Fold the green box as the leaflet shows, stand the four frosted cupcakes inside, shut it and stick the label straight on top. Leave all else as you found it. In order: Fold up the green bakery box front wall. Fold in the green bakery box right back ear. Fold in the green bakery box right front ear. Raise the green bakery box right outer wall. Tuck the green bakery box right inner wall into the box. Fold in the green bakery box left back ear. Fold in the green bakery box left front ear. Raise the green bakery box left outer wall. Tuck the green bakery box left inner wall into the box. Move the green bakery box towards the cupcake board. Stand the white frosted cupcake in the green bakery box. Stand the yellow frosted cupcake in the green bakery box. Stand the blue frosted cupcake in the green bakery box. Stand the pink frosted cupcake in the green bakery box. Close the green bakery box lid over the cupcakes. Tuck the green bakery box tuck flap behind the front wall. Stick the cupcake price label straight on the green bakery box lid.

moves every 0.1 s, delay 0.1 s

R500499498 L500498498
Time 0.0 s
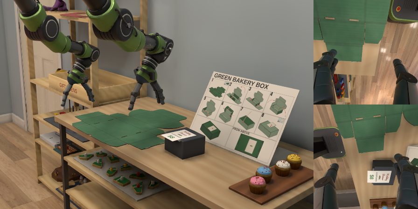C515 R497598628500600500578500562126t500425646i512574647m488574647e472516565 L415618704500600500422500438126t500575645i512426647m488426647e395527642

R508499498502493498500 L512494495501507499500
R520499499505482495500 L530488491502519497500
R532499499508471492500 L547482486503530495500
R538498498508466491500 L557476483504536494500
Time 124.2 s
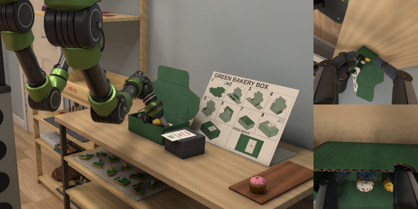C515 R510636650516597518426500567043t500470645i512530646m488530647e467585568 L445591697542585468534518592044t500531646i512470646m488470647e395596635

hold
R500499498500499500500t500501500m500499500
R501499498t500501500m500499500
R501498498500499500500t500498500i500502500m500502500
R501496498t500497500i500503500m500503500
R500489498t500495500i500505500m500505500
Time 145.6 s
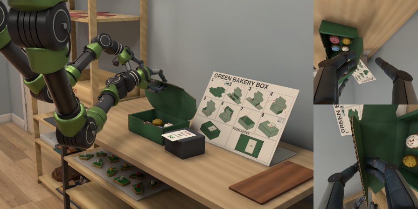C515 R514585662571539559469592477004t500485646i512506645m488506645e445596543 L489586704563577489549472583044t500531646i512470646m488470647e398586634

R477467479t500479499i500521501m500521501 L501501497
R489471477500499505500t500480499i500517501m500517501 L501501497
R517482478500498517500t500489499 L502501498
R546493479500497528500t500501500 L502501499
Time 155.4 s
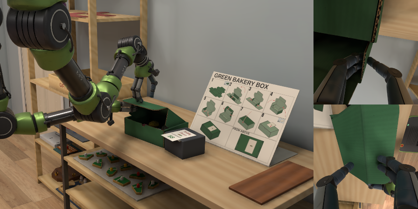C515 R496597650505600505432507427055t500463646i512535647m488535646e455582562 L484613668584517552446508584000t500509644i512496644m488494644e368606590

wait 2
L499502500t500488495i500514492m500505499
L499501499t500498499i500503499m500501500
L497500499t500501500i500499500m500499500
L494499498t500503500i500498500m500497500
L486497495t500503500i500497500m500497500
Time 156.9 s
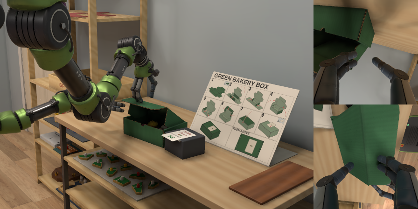C515 R496597650505600505432507427055t500463646i512535647m488535646e455582562 L466614667587533537454523586033t500524645i512473646m488474646e355605583

L506507506467513512500i500503500
L509506506466513512500
L510505507466513512500
L510505507466514512500
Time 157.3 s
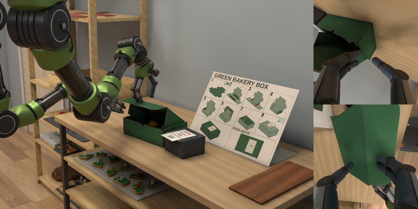C515 R496597650505600505432507427055t500463646i512536647m488535646e455582562 L468618670584553509461549578030t500524645i512477646m488477646e367606591

L511505506466514513500
L515505503467514513500
L518505500468513513500
R498497498502503499500 L515508498476509510500
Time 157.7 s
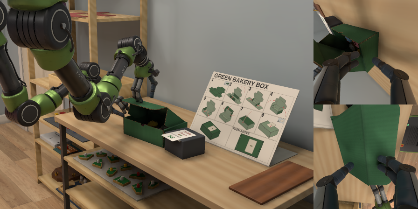C515 R496597650505600505432507427055t500463646i512536647m488535646e455582562 L472621671575561475464570561030t500524645i512477646m488477646e381601609

R497496498504505497500 L508512498
R496500498508505493500 L503514497495502503500
R496507497512503488500 L500512497
R498514497514501486500 L500508498
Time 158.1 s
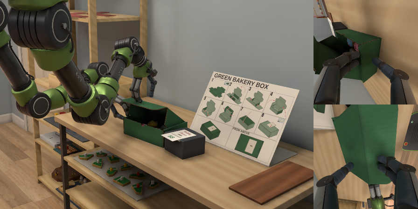C515 R495597650510599510430514430055t500463646i512536646m488535646e453583561 L475624670569561460462577551029t500524645i512478646m488477646e389597619

R500518499514500486500
R503519502513500487500i500499500
R505519503511500489500
R505519503509500491500 L501503498
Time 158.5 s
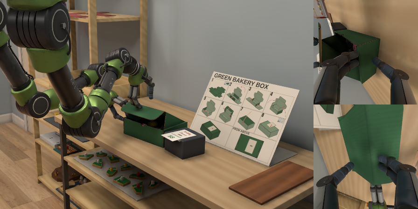C515 R495601651523595522432532434057t500463646i512536647m488538646e448591552 L474625670569561460462577551031t500524645i512475646m488477646e389596619

R504519503508500492500m500496500 Li500503500
R503522502505500495500 Li500504500
R501525500501500499500m500495501 Li500505500
R499526498498500502500m500495501
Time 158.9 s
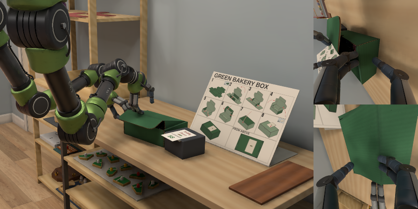C515 R496608652531590530436543437056t500463646i512535646m488538646e446594546 L475625670569561459462577551031t500524645i512474646m488477646e389596619

R498524497495500505500 Li500506500
R497515498490502510500m500494500
R496504499485504515500
R496498500483504518500 Li500506500
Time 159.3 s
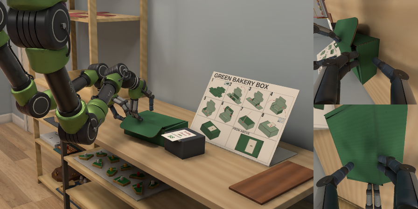C515 R495614651524594523432534434054t500463646i512535646m488533647e446594546 L475625670569560459462577551031t500524645i512475647m488477646e389596619

R496498498482502519500m500501500 Li500507500
R497501497484501517500m500503500 Li500508500
R498505496486500515500
R498508496489500512500 Li500509499
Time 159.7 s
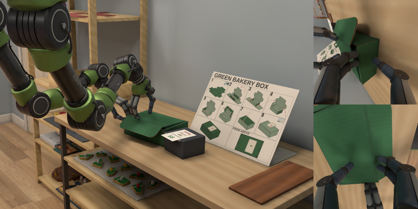C515 R494615650507600506427509433054t500463646i512535646m488533647e451587557 L474625671569560459462577551031t500524645i512474647m488477646e389596619

R499510497492500509500
R500511497m500501500 Li500509498
R500511498 Li500510498
R499510497
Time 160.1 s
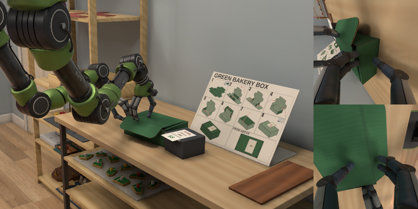C515 R493618650495600496426494433055t500464646i512535646m488535647e454583561 L475625670569560459462577551031t500524645i512475647m488477646e389596619

Li500510498
Li500510498
hold
Li500511498
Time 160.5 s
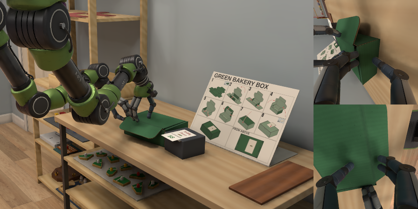C515 R493618649496600497426495433055t500464645i512535646m488535647e454583561 L475625670569560459462577551030t500524645i512476647m488477646e389596619

hold
R500503498
R500496498
R499484497t500499501 Li500511497
R498468496 Li500512497
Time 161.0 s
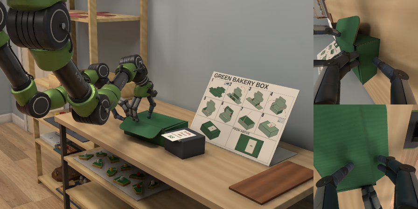C515 R493618649496600496426494433055t500463646i512535646m488535647e454583561 L475625670569560459462577551030t500524645i512475647m488477646e389596619

R496453495
R493445492t500501500
R491445489 Li500512497
R488449485
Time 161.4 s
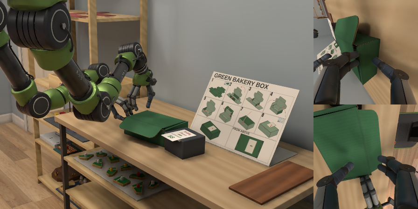C515 R491604648495600496426493433055t500463646i512535646m488535647e455581563 L475625670569560459462577551030t500524645i512476647m488477646e389596619

R488461485 Li500513497
R492477489
hold
hold
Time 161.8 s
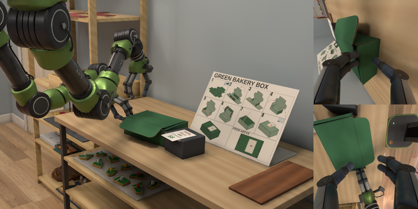C515 R488592644495600496426494433055t500463646i512535646m488535647e454580564 L475625670569560459462577551030t500524645i512476646m488477646e389596619

hold
R500499499 Li500513497
R499501498501500499500
R494517493509499491500 Li500514497
R488537485519498481500
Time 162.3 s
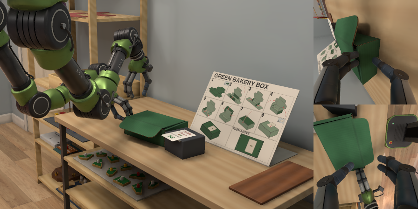C515 R488591644495600495426493433055t500463646i512535646m488535647e454580564 L475625670569560459462577551030t500524645i512476646m488477646e389596619

R482552479527497473500
R481557475531496469500
R481557476532496468500
R482556477531496468500 Li500514497
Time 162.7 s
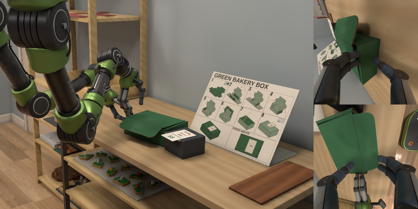C515 R484605639520596520430528434055t500463646i512535646m488535647e443597542 L475625670569560459462577551030t500524645i512476647m488477646e389596619

R486548484529496471500
R491539492526496475500
R497530499523496478500
R503519508518497483500
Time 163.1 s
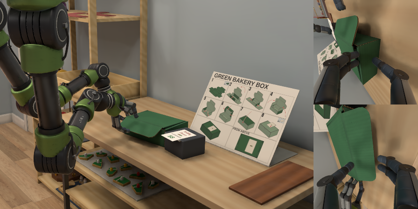C515 R481620634546576545446565446055t500464646i512535646m488535647e435605514 L475625670569560459462577551030t500524645i512477647m488477646e389596619

R511504518511497489500
R514485520
R511468514
R506455507500500500500
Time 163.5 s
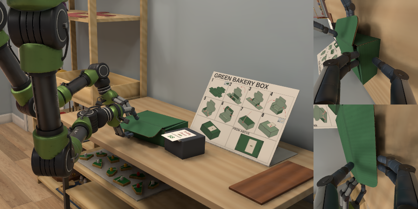C515 R484623639557557560461582459055t500464646i512535646m488535647e435605513 L475625670569560459462577551030t500524645i512477647m488477646e389596619

R504445504498500502500
R506440506497500503500
R509440510495500505500
R512444515494500506500
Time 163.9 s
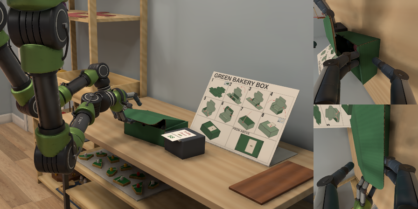C515 R486608641556558559460581458055t500464646i512535647m488536647e435605517 L475625670569560459462577551030t500524645i512477647m488477646e389596619

R514450517493500506500
R513462515494499505500 Li500514496
R509475510495499504500
R502486502496500503500
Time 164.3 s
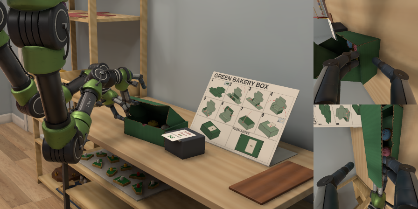C515 R490591646552566555455576453055t500464646i512535647m488536647e438602529 L475625670569560459462577551030t500524645i512477647m488477646e389596619

R495490493496500503500 Lm500500501
R490490487495500505500
R487487484493500507500
R491483490488500513500
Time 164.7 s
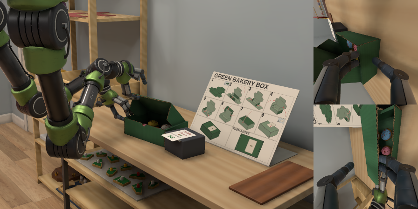C515 R490587645549570552452571449055t500464646i512536647m488536647e439601533 L475625670569560459462577551029t500524645i512477647m488478647e389596619

R499480502481499520500
R507479512475498525500 Lm500498500
R511483517470498528500
R517494521469499528500
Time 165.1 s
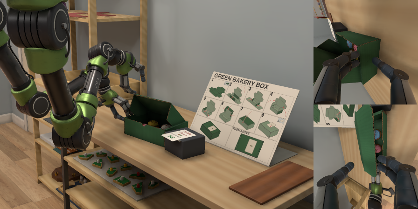C515 R488582645534586538440551438055t500464646i512535647m488536647e443595545 L475625670569560459462577551029t500524645i512477646m488478647e389596619

R525511525469500526500
R526519523475501521500
R518515514484501513500 Lm500498501
R509507505 Li500515496
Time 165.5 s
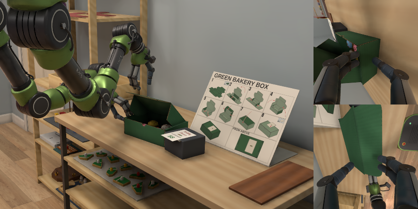C515 R494584652506600506432508427055t500464646i512535647m488536647e456577567 L475625670569560459462577551029t500524645i512476647m488478646e389596619

hold
hold
Lm500497500
R500501499
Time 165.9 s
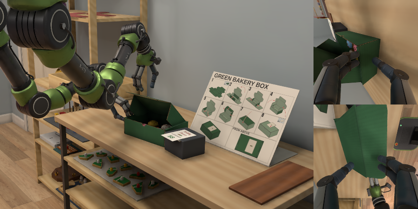C515 R496586653500600499431500427055t500464646i512535647m488536647e458573570 L475625670569560459462577551030t500524645i512476647m488478647e389596619

R499504498
R497507495501500500500
R494513492503500498500
R491519489505500496500 Lm500498501
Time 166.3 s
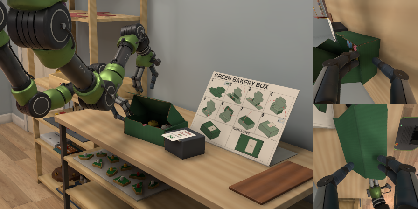C515 R496587653500600500431500427055t500464646i512535647m488536647e458574569 L475625670569560459462577551030t500524645i512476647m488477646e389596619

R491524489507500493500 Li500516496
R491526490509500492500
R494526493511500490500
R498525496512500489500
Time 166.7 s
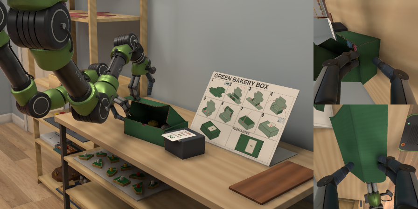C515 R493595650508599508432511428055t500464646i512535646m488536647e454582562 L475625670569560459462577551030t500524645i512477647m488477647e389596619

R501522500513500488500
R504520503513500487500
R506518505513500488500
R507516507511500490500
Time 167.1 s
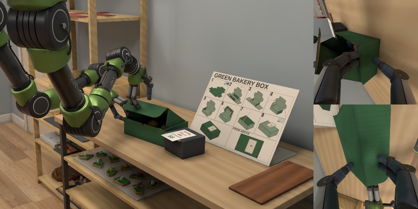C515 R494602650521595522434530431056t500464646i512536646m488537647e449590552 L475625670569560459462577551030t500524645i512477646m488477647e389596619

R506512506507500493500m500498500
R504507503504500496500m500497500
R502504501
hold
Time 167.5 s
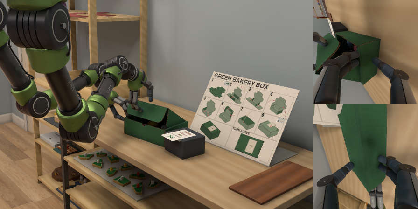C515 R495605652527592529437540434055t500464646i512536646m488536646e447593548 L475625670569560459462577551030t500524645i512477646m488477647e389596619

hold
hold
R503502502501500499500m500497501 Lm500498500
R504504504501500498500
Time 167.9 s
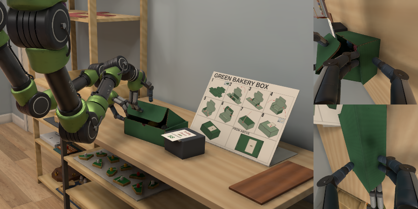C515 R495605652528591530437541434055t500464646i512535646m488536646e446594547 L475625670569560459462577551030t500524645i512477646m488477647e389596619

R505506505503500497500
R504509505503500497500m500497500
R503516502502500499500
R501522500499500501500
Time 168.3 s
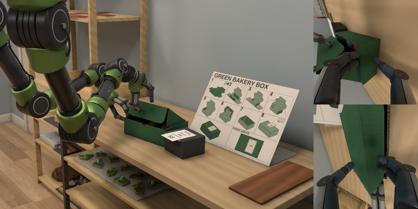C515 R496607654530590532438544435055t500464646i512536646m488536647e446594547 L475625670569560459462577551030t500524645i512477646m488477647e389596619

R499525497496500503500 Li500515496
R498523497494501505500
R497514497489503510500 Lm500499500
R495508498483504516500t500502499
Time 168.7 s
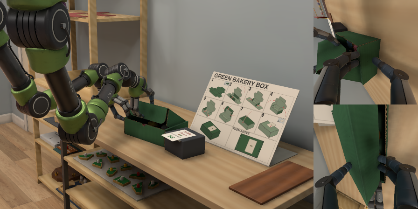C515 R496612653527592529437540433060t500458646i512536646m488535647e446594546 L475625670569560459462577551029t500524645i512477646m488477646e389596619

R496501500481503518500t500507499i500495500m500494499
R497500499481502519500t500505499
R497504497482501517500t500506499 Lm500500501
R497507496484500515500t500507500i500496500m500496500 Li500514496
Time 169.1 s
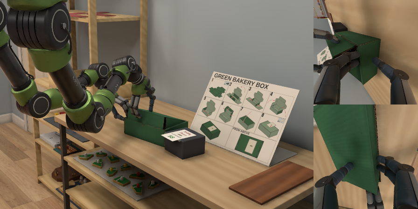C515 R494615652509599509429513431053t500462645i512532647m488532646e450588555 L475625670569560459462577551030t500524645i512477646m488476646e389596619

R497508496488500512500t500508500i500498500m500498500 Li500514497m500501500
R498510497492500508500
R499512497496500505500t500503500i500502500m500502500
R499512498t500495500i500506500m500506500
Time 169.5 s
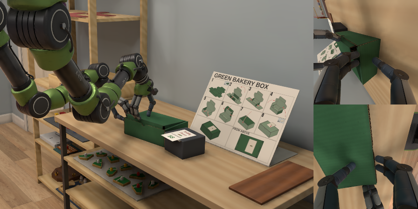C515 R493617651497600496429495430045t500468645i512530647m488530646e454582562 L475625670569560459462577551029t500524645i512477647m488477647e389596619

R499509498 Li500514497
R500505499t500493501
Rt500494501
hold
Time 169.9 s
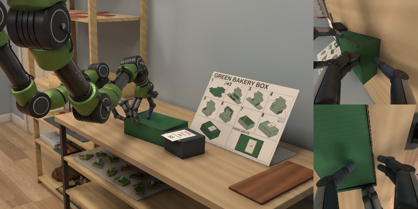C515 R493620651495600495429493430053t500465645i512535647m488535646e455582562 L475625670569560459462577551029t500524645i512477647m488477647e389596619

Rt500494501 Li500513496
hold
R501498499t500507501i500492500m500492501 L499501499
R501492499t500511500i500488500m500489500 L499494499
R501483499t500512500i500488500m500488500 L499485499
R500473500t500502500i500499500m500499500 L499476499
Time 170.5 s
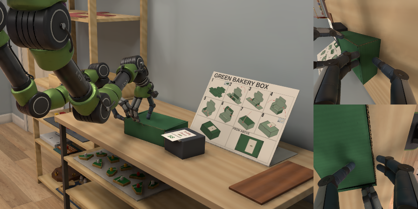C515 R493619651495600495429493430044t500469646i512530647m488530647e455582562 L475624670568560459462577551028t500524645i512479646m488477647e389596619

R501473496503506503500t500507498i500495499m500494499 L501473499i500506498
R503482489507516508500t500503500i500497500m500497500 L505477499500501501500i500494502
R507492482511526514500t500505500i500495500m500495500 L509483499i500489503
R509499478513531517500t500500501i500499500m500499500 L511487499500501502500i500489503
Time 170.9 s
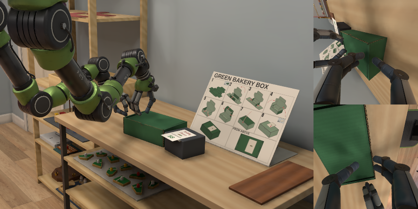C515 R493612650492600498425493434030t500477645i512524646m488524646e456581562 L475617670568561460462577551024t500524645i512488643m488477647e391596620

R509502477514534518500t500509497i500493498m500492498 L512489499
R508502477514534518500t500501500i500498500m500498500 L511488500500501501500
R506502477514535518500t500507498i500495499m500495499 L511489500500501501500
R506502477513535518500t500496501i500501501m500502501 L510489500500501501500
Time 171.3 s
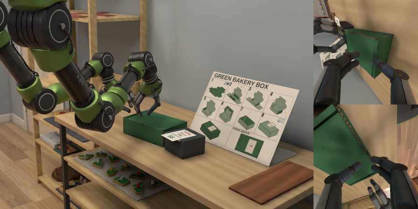C515 R496612644476595520408485464019t500483644i512519645m488518645e458587553 L479614671567562459461576552029t500524645i512478646m488477647e394593623

R505503477513535518500t500497501 L511489500500501502500
R505504476513535518500m500502501 L511490499
R504504476513535518500 L512490499
R504504476513535517500 L512492498500501501500
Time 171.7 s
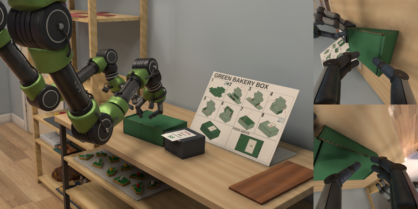C515 R497613637471584545405468498023t500480645i512519646m488520646e457594543 L482610671565563458460576552029t500524645i512478646m488477647e398591625

R503504475513536516500 L513492498500501501500
R503504475513536516500 L513492498500501501500
R503504475513536515500 L513493497500501501500
R504504475512537514500 L513493497499501501500
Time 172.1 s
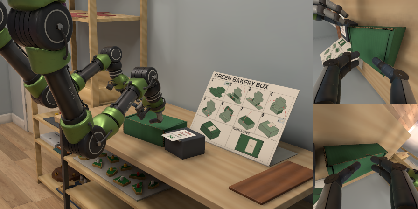C515 R499614630479571567418450528024t500479645i512519646m488520647e452600531 L487608670564564457460575552029t500524645i512478646m488477647e401588627

R504503474512537514500 L513493497
R504503474513537513500 L513493498499501501500
R504503474514537512500 L513492498
R505504474514537511500 L513492497500501501500
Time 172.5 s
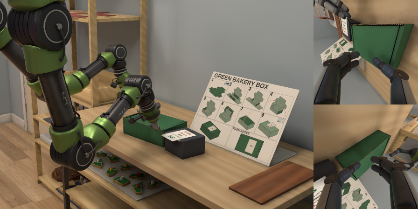C515 R500615622501558581444433549024t500479645i512519646m488520647e445604520 L491606670563564456459575552029t500524645i512478646m488477647e405586628

R505505474514538511500 L513492497500501501500
R506505474514538511500 L513492497500501501500
R507506474515538511500 L513493498
R507507474515537510500 L513493498500501501500
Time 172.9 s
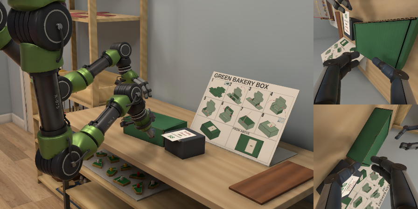C515 R503616614530547583476419554024t500479645i512519646m488520647e438605509 L496603669561565455459575552029t500524645i512478646m488477647e408583630

R507509473515537511500 L513493498
R507510474515537511500 L513492497500501501500
R508511473515537512500 L513492497500501501500
R508512474515537512500 L512492497499501501500
